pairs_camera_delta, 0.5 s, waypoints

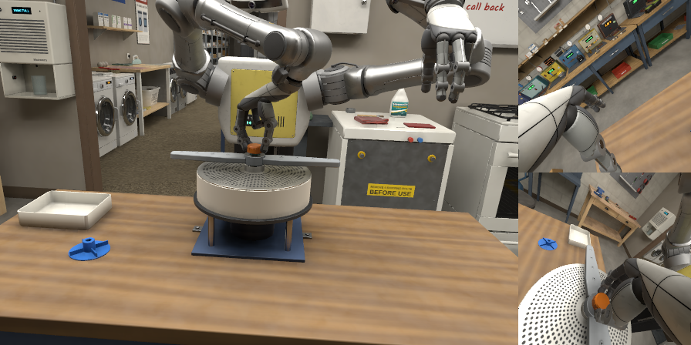R -9 -61 857, -2 95 32, -81 -20 55, 25, tips 15 29 134, 26 70 135, 7 70 135, -11 45 62. L 309 -147 682, -4 95 31, 6 -31 95, 104, tips 9 10 133, 26 -112 135, 6 -113 135, -11 -43 71. Base. Camera 1245, 4 -95 -31

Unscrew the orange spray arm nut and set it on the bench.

R: position x=+0 y=+0 z=+1 rotation rx=+1.4 ry=-58.7 rz=-19.2 grip=-15 thumb thumb_x=+2 thumb_y=+20 thumb_z=-6 index index_x=-2 index_y=-10 index_z=-3 middle middle_x=-1 middle_y=-10 middle_z=-4 ring ring_x=+0 ring_y=+0 ring_z=-1 | L: position x=-1 y=+0 z=+0 thumb thumb_x=+0 thumb_y=+0 thumb_z=+0 index index_x=+0 index_y=+0 index_z=+0 ring ring_x=+0 ring_y=+0 ring_z=+0 | base forward=+0 left=+0 turn_left=+0.0
